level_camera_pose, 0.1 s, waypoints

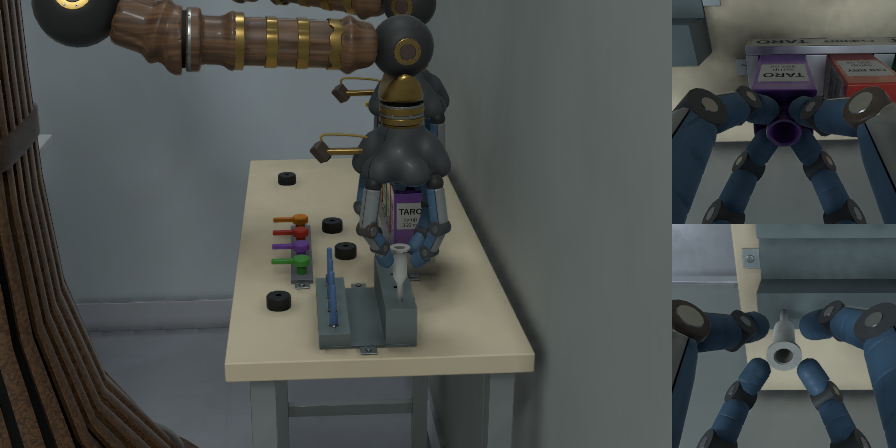R 82 520 1342, 0 100 0, 68 0 73, 41, tips 0 -30 178, 30 0 179, 0 30 179, -30 0 179. L 112 500 1615, 1 100 2, -73 -1 68, 20, tips 0 20 178, 20 0 178, 0 -20 178, -20 0 178. Base. Camera 656, 0 34 94, 100 1 0
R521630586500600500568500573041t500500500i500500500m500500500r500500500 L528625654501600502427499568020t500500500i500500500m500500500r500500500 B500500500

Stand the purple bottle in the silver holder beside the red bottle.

R520630586500600500568500573041i501499499 L528626654501600502427499568006t500472481i460500469m499542467r541500468
